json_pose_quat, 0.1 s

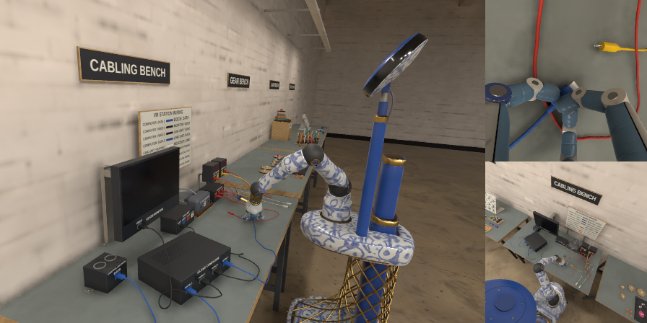R 492 74 12, 21 -50 -84, -64 -72 27, 8, tips 0 -17 133, -3 -2 126, -11 11 131. Base. Camera 97 1527 702, 30 -92 -24, -95 -32 6
{"arm": {"position": [0.492, 0.074, 0.012], "rotation": [0.212, 0.908, -0.307, 0.188], "gripper": 0.008, "thumb": [0.000, -0.017, 0.133], "index": [-0.003, -0.002, 0.126], "middle": [-0.011, 0.011, 0.131]}, "base": [0.000, 0.000, 0.000]}

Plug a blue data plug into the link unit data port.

{"arm": {"gripper": 0.000, "thumb": [0.000, -0.008, 0.128], "index": [-0.005, -0.003, 0.125], "middle": [-0.005, 0.001, 0.126]}}
